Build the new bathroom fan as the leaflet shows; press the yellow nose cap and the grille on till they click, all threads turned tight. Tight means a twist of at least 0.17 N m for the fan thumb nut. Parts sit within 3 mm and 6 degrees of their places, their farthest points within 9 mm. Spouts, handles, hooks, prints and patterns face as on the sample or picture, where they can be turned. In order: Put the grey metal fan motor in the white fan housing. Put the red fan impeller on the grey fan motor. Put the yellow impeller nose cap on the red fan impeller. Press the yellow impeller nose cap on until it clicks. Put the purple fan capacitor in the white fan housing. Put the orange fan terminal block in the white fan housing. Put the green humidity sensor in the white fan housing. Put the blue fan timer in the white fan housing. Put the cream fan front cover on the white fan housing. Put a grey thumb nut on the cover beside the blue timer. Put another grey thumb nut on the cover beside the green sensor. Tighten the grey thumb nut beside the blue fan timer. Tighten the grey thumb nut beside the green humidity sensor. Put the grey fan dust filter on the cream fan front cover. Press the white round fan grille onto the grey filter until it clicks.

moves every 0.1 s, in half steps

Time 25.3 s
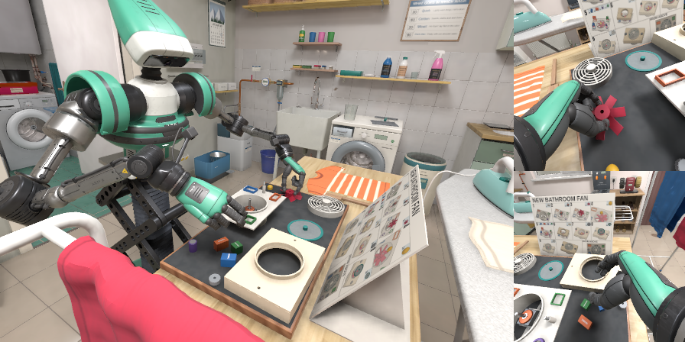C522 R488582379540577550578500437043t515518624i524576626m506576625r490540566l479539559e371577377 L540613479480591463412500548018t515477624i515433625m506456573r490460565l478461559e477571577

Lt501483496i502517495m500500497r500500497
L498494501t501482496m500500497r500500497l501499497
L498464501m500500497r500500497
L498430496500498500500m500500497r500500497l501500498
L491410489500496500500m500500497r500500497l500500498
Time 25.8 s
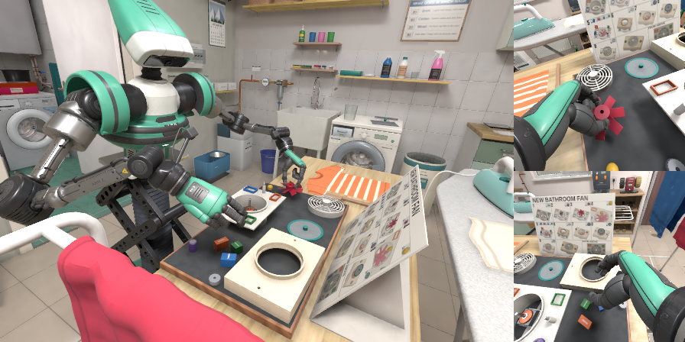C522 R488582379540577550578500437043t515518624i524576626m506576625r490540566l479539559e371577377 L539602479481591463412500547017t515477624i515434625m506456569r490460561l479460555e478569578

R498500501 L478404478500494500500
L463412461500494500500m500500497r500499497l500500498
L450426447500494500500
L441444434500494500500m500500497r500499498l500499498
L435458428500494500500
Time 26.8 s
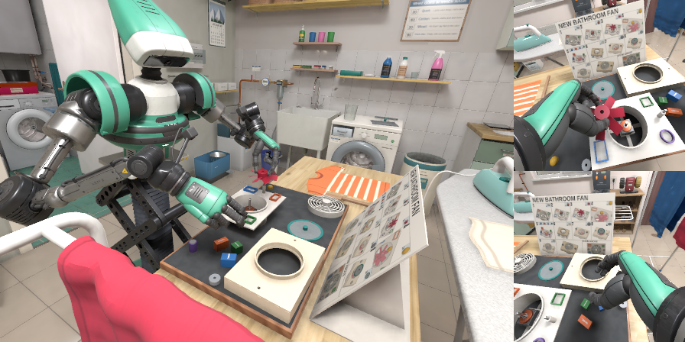C522 R488582379540577550578500437043t515518624i524576626m506576625r490540566l479539559e370577377 L508580444485591461407500536017t515477624i515434625m506455563r490458556l478458551e490578549

L437534432500494500500t500488498i502511498r499499499
L458554457500496500500t500488497i502512497e485522469
L480564481500496500500t500490498i502509498e483518502
L494544497t500493498i501507498
hold
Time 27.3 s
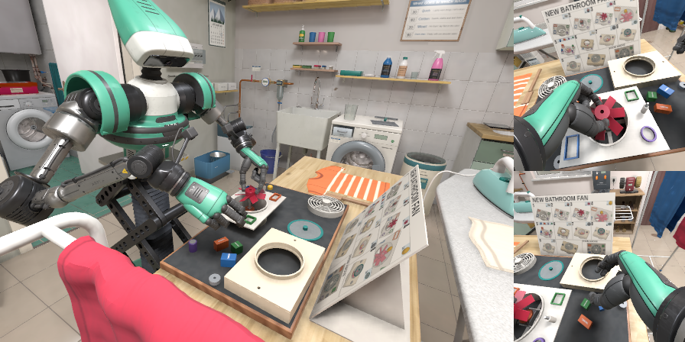C522 R488582379540577550578500437043t515518624i524576626m506576625r490540566l479539559e370578377 L501592436486591461405500532018t515477624i515433625m506455563r489457556l478458551e487583541

Lr500500501
Li501507499
L500500500498500501500
L500504500492494502500
L501508502487490505500
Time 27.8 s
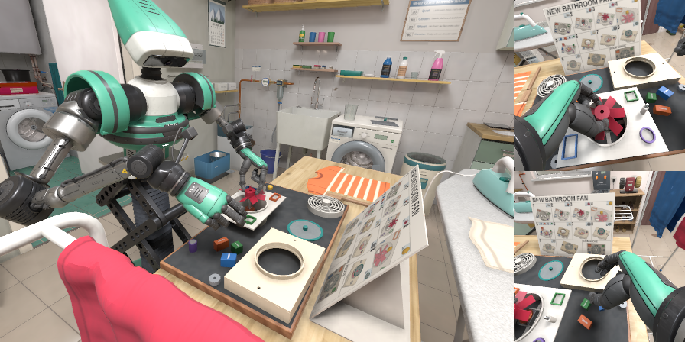C522 R488582379540577550578500437043t515518624i524576626m506576625r490540566l479539559e370577377 L500593435486589457405500530018t515477624i515433625m506455563r490457557l478458551e486584542

L501510502
L500510500496498502500
L500512500
L500512500
L500510500
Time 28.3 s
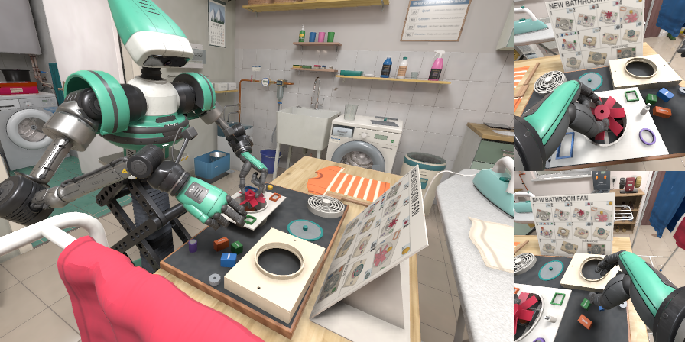C522 R488582379540577550578500437043t515518624i524576626m506576625r490540566l479539559e370577377 L501595435486587454404499528018t515477624i515433625m506455563r490457557l478458551e484586544

L500514500t500491499i501509498
L500516500t500489498i501511497
L500498500500500500500t500487498i502512497r500499499
Lt499486497i501512497
hold
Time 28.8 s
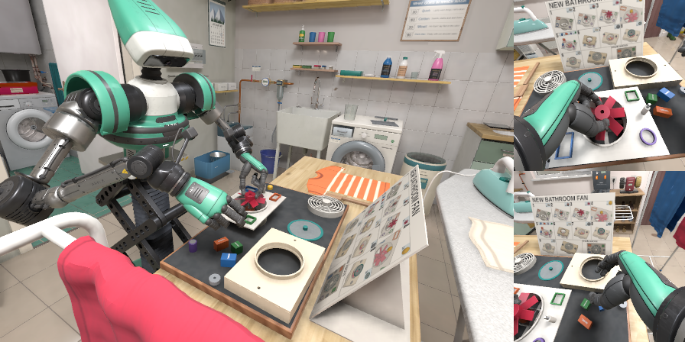C522 R488582379540577550578500437043t515518624i524576626m506576625r490540566l479539559e370578377 L501596435486587454404499528017t515477624i515434625m506455563r490457556l478458551e484586544

Lt500486497
hold
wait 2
L501504502
L501508502
L501512502
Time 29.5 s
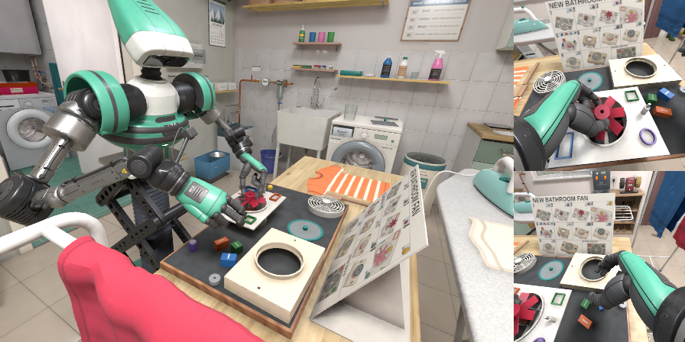C522 R488582379540577550578500437043t515518624i524576626m506576625r490540566l479539559e370577377 L501596435486587453404500528017t516477624i515433625m506455563r490457556l478458551e484586545

L501516502t500485496i502515496
L501520502t500483495i503516495
L500524500t499484496
L500524500
L498526501t498483496
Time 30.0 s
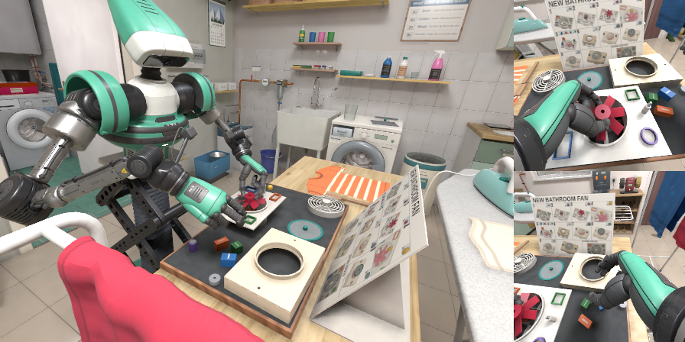C522 R488582379540577550578500437043t515518624i524576626m506576625r490540566l479539559e370577377 L501598435486587453404500528017t517477624i516435625m506455563r490457556l478458551e483587545

L498528501
L500528500
L500530500
L498532501
L498532501
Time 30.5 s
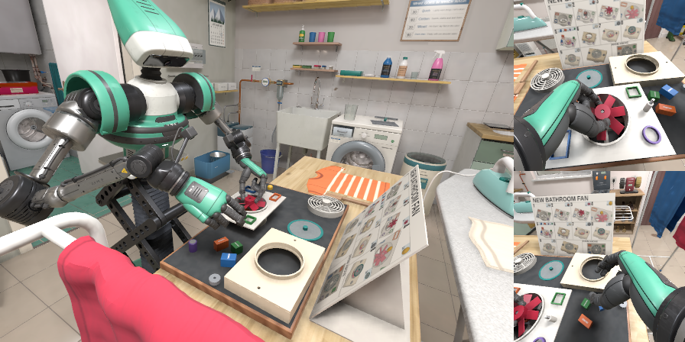C522 R488582379540577550578500437043t515518624i524576626m506576625r490540566l479539559e370577377 L501601436486587452404500528017t517477624i516434625m506455563r490457556l478458551e482587546

L500530500
L500530500
L498528501
L497524499
Lt496483496
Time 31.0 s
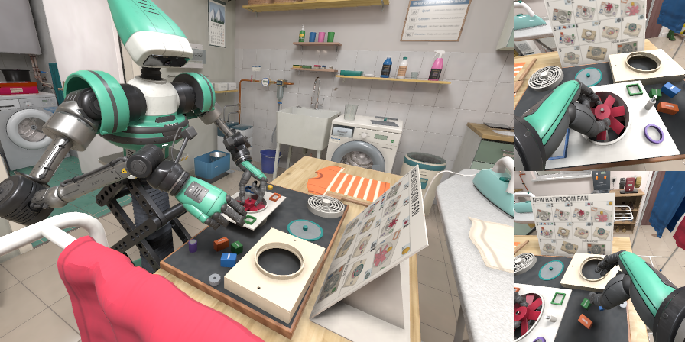C522 R488582379540577550578500437043t515518624i524576626m506576625r490540566l479539559e370577377 L501603436486587453404500528017t518477624i516434625m506455563r490457556l478458551e481588547

hold
hold
L500508500t497488498i501510498
L499500503t499497499i500503499
L499500503500500500500t500501500i500499500
L501500502t501502500i500499500
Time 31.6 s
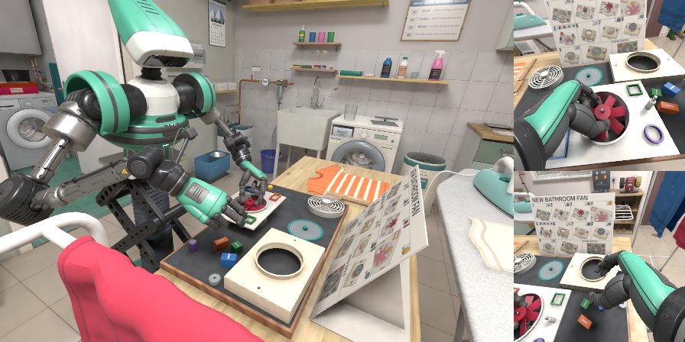C522 R488582379540577550578500437043t515518624i524576626m506576625r490540566l479539559e370578377 L501603436486587453404500528019t517478624i516433625m506455563r490457556l478458551e481588547

Li500498500
Lt500502500i500498500
L499494498t499505500i500493500m500501502r500501502l500501501
L498484501i499493500m500501506r500502503l500502504
L501458511t498503500i499494500m500502507r500502507l501503504
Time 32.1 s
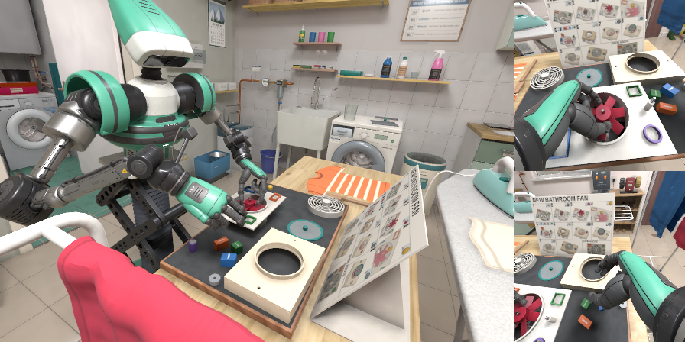C522 R488582379540577550578500437043t515518624i524576626m506576625r490540566l479539559e370577377 L501600436486587453404500528027t517483624i516426625m506456567r490458558l478460553e481587547

L508436523496498500500i499497500m500501507r500500505l501501505e520478512
L517430543494498501500i500498500m500500505r500501503
L525438566492498502500m500499504r500500502l501500503
L533462585490498503500r500500502l501501502
L539490595490498503500r500500502l500500502
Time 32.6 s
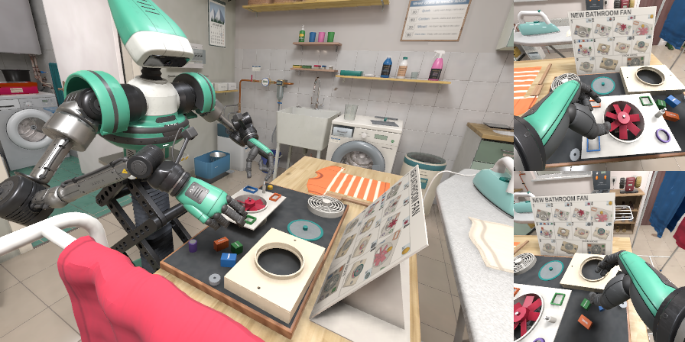C522 R488582379540577550578500437043t515518624i524576626m506576625r490540566l479539559e370577377 L507586452486583446403501526029t516484624i515423625m506456574r490459564l479461558e483579561

L543510598490498503500r500500502
L540518592490498503500l500500501
L525516566494500501500r500501501
L512512539496500502500e487434546
L507510526e496438534
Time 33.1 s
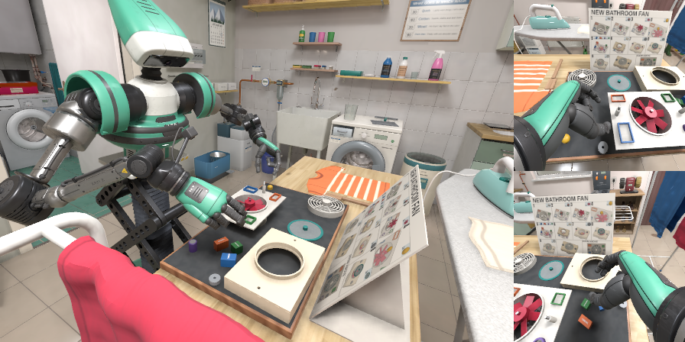C522 R488582379540577550578500437043t515518624i524576626m506576625r490540566l479539559e370577377 L514589470485579441403500526029t516484624i515423625m506456574r490460566l479461559e475559586

L508510527497498499500e499424530
L508510530e505406525
L502508524496502502500e501426518
L501508522e479488516
L510516543496500502500e434558525
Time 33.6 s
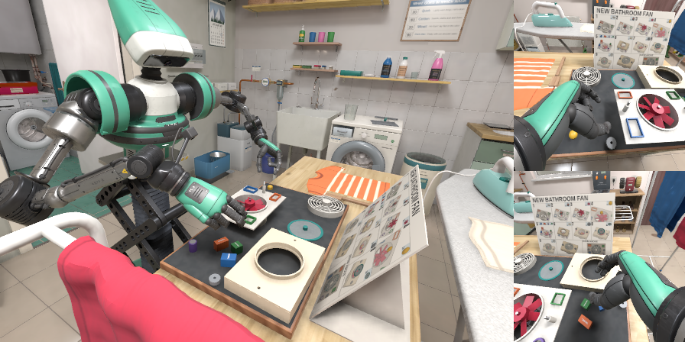C522 R488582379540577550578500437043t515518624i524576626m506576625r490540566l479539559e370577377 L515591476483578439404500527029t516484624i515423625m506456574r490460566l479461559e474543593

L518528574494498501500
L524540592492496502500
L523552590490496503500
L518562565492498502500
L512570530494498501500
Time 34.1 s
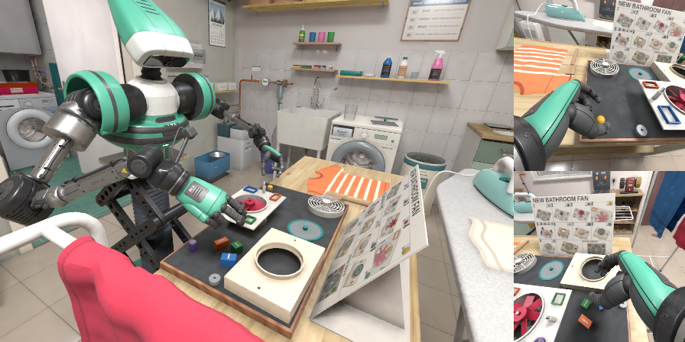C522 R488582379540577550578500437043t515518624i524576626m506576625r490540566l479539559e370578377 L520604496483572433403500524029t516484624i515423625m506456574r490460566l479461559e451554599

L503558505
L499528498
hold
hold
hold
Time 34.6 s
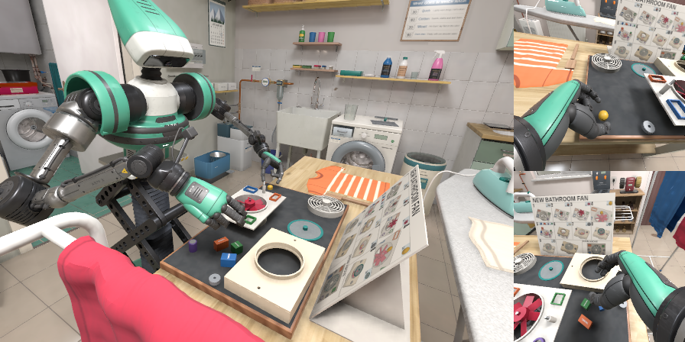C522 R488582379540577550578500437043t515518624i524576626m506576625r490540566l479539559e370578377 L521610496483572432403500524029t516484624i515423625m506456574r490460566l479461559e452555598

hold
hold
L502498499
hold
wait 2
L499522494497500499500t499495500i499504500
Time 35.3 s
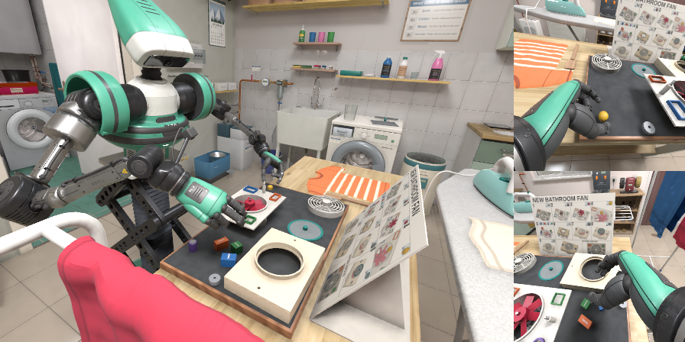C522 R488582379540577550578500437043t515518624i524576626m506576625r490540566l479539559e370578377 L521610496483571432403500524029t516484624i515423625m506456574r490460566l479461559e452555598

L498542488t499489500i499510500
L497532490t500488500i500511500
Lt500489500i500511500
Lt500490500i501510500
Lt499497499i500503499
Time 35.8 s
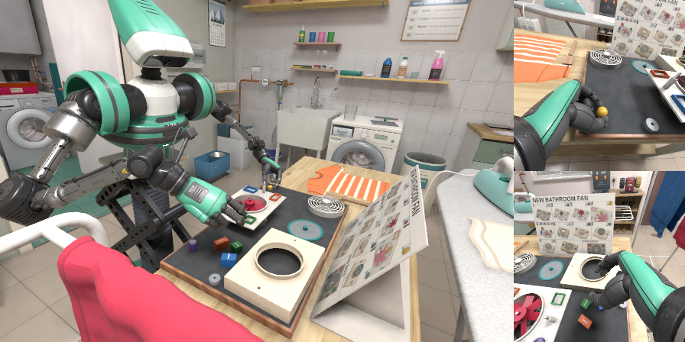C522 R488582379540577550578500437043t515518624i524576626m506576625r490540566l479539559e370578377 L520616494484571431403501524010t516471625i515436626m506456574r490460566l479461559e454558597

Lt500493498i501507498m500500497r500500498l500499498
Lt500492497i501508497r500500497l501500497
Lt500495498i501505499m500500497l501499497
L500500500t500494499m500500497r500500497l501499498
L502494499500502500500m500500497r500500497l501500498
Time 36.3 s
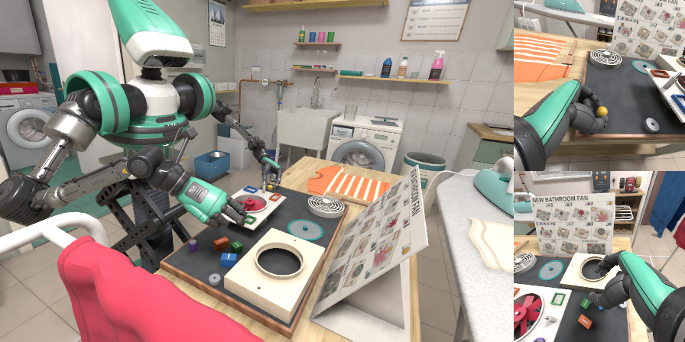C522 R488582379540577550578500437043t515518624i524576626m506576625r490540566l479539559e370578377 L520616494483571431403501524009t516470624i516437625m506456570r490460562l479460556e454558597

L501464497500506500500m500500497l500500498
L499432489500510500500i501506499m500500497r500500497l500500498e516456509
L491416466500516500500e527460503
L482416443500520500500m500500497r500499498l500499498e548464492
L477428426500522500500t500492498i500508498m500500497r500499498e567456486
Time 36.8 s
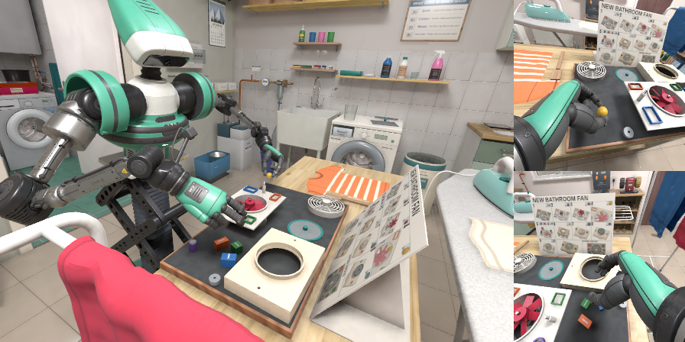C522 R488582379540577550578500437043t515518624i524576626m506576625r490540566l479539559e370577377 L517597485475571434407501537009t516470624i516437625m506456566r490460559l479460553e461548598

L473440414500524500500t500490497i500509497l500499498e591434470
L472450408500522500500t501489497i501511497m500499498r500499498e605402451
L473456405500522500500t501491497i502509497l500499499
L470460405498522501500t501489497i502510497r500499499
L469464403500522500500t501488496i502512496r499499499
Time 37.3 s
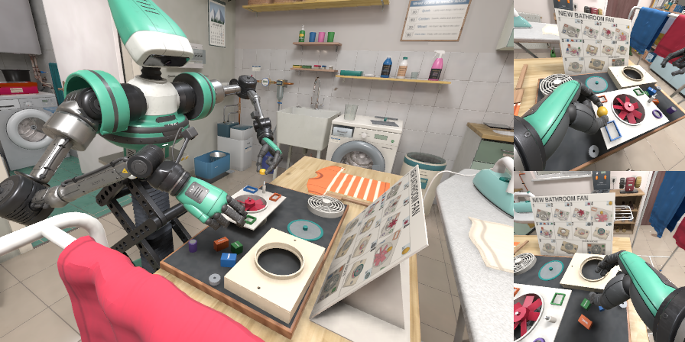C522 R488582379540577550578500437043t515518624i524576626m506576625r490540566l479539559e370577377 L509585460461571441417500556009t516470624i516437625m507455563r490458557l478458551e487524582

L467468399499524498500t501486496i502513496
L467478399499524498500i502514496r500499499
L471506406498522501500t501486496
L475534418498520501500
L484558447499518498500
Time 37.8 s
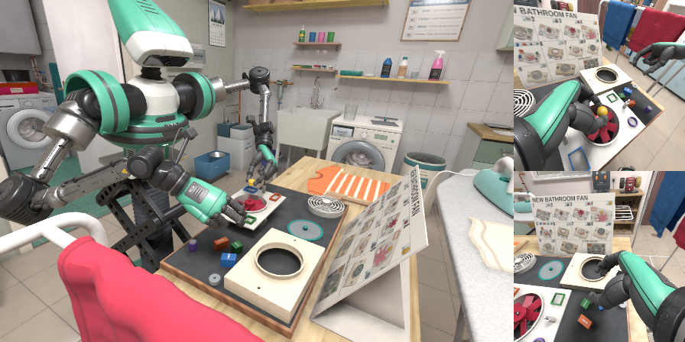C522 R488582379540577550578500437043t515518624i524576626m506576625r490540566l479539559e370577377 L499586435449571451431500572008t516469624i516438625m507455563r490457556l478458551e503514554

L497568479499514498500
L504546498500508500500
hold
Lt501488497i501512496
L501500502t501493499i501507498m500500499
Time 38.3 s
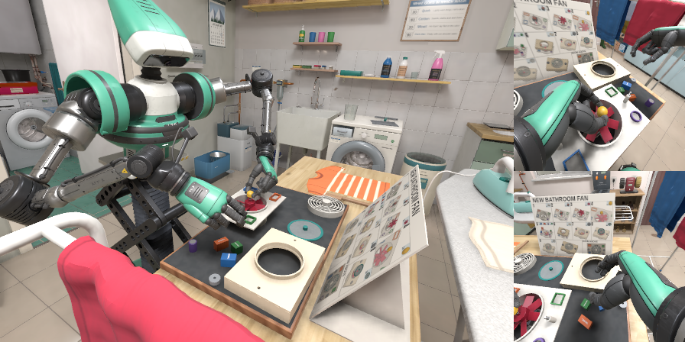C522 R488582379540577550578500437043t515518624i524576626m506576625r490540566l479539559e370577377 L499594434446571454435500576008t516470624i515438625m507455563r490457556l478458551e506516546

Lt501495499i501505498m500501500
Lm500500501r500500501
L500504500
L498508501m500500501l501500501
L499512503
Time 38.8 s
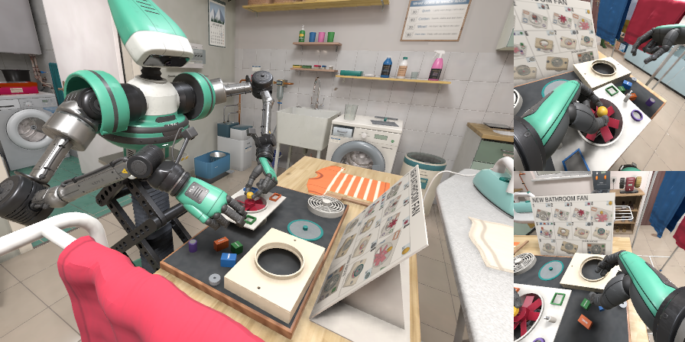C522 R488582379540577550578500437043t515518624i524576626m506576625r490540566l479539559e370577377 L499596434447571454435500576009t517470624i516437625m507455564r490457557l478458552e506518547

L501510502
L500510500
L500510500
L500512500
L500510500
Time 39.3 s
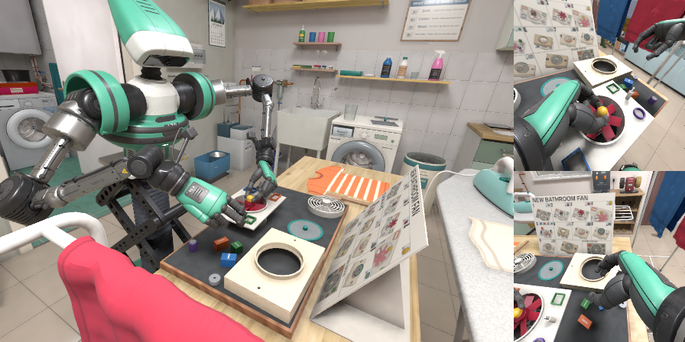C522 R488582379540577550578500437043t515518624i524576626m506576625r490540566l479539559e370577377 L500599434446571454435501576009t517470624i516437625m507455564r490457557l479458552e507522547

L500506500
hold
L500502500500500500500t500493498i500507499
Lt500491497i500508498
L501502502m500500499l500500499
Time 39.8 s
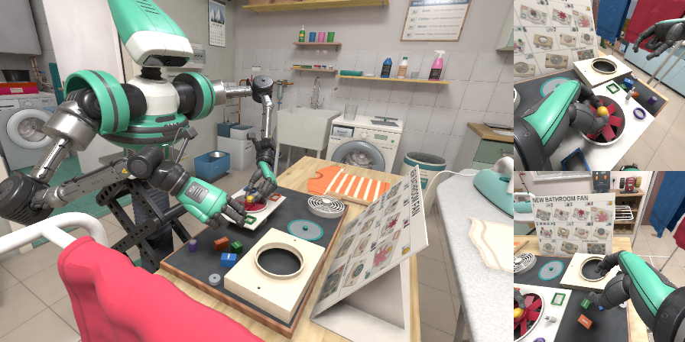C522 R488582379540577550578500437043t515518624i524576626m506576625r490540566l479539559e370577377 L500599434447570453435501576008t517470624i515438625m507455564r490457557l479458552e507523548

Lt500496499i500503499
Lt500501501i501500500m500500501l500500501
Li501498500m500500501l500500501
Lt500502500i500498500
Lt500502500i500497500
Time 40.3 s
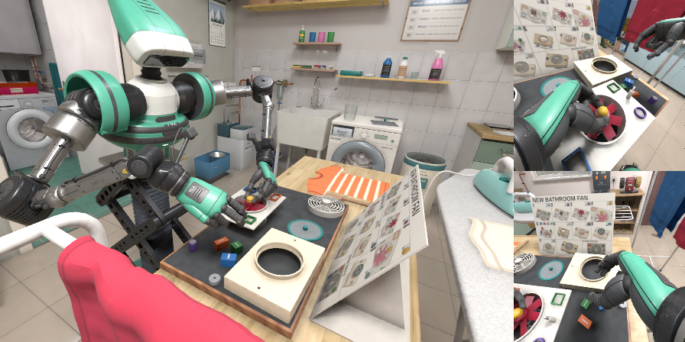C522 R488582379540577550578500437043t515518624i524576626m506576625r490540566l479539559e370577377 L500599434447571453435501576011t517472625i516436625m507455564r490457557l478458552e507523548

Lt500503500i500497500
Lt500503500i500497500m500501503r500501502l500500501
Lt499503500i499497501m500501506r500500504
Lm500501507r500500504l501503504
Li499498500m500500506r500501504l500501503
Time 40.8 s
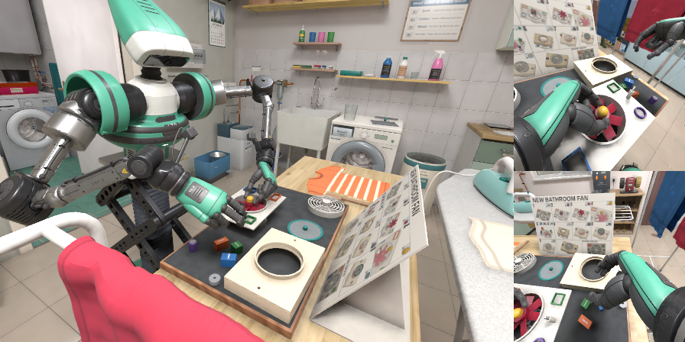C522 R488582379540577550578500437043t515518624i524576626m506576625r490540566l479539559e370577377 L500599434446571454435501576017t516476625i515431626m507457570r490458561l479460555e507523548

Lm500500504r499500503l500501502
Lt499500500l500500502
Lm500500502r500500502
L498498501
L496486502l500500502
L496468505r500501501
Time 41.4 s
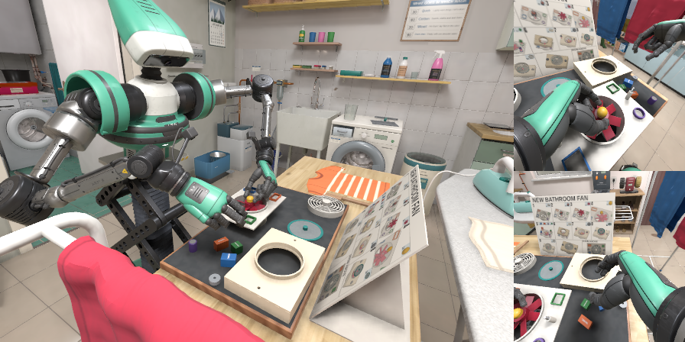C522 R488582379540577550578500437043t515518624i524576626m506576625r490540566l479539559e370577377 L499597434447571453435501576018t515476625i515430625m507457574r490458564l478460558e506522548

L489470513
L480482522r500501501
L481494520r500501501l501501501
hold
hold
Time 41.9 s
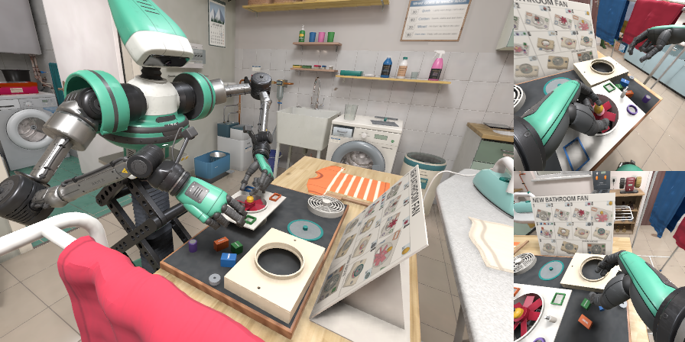C522 R488582379540577550578500437043t515518624i524576626m506576625r490540566l479539559e370577377 L496594438447571453435501576018t515476625i515430625m507457574r490460566l479461560e505520553

hold
hold
hold
L499500503
hold
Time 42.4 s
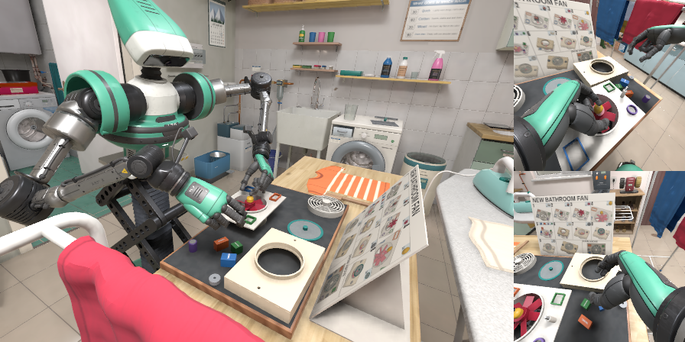C522 R488582379540577550578500437043t515518624i524576626m506576625r490540566l479539559e370577377 L496594438447571454435501576018t515476625i515430625m507457574r490460566l479461560e505520553

hold
hold
Le501492497
hold
hold
Le501496497
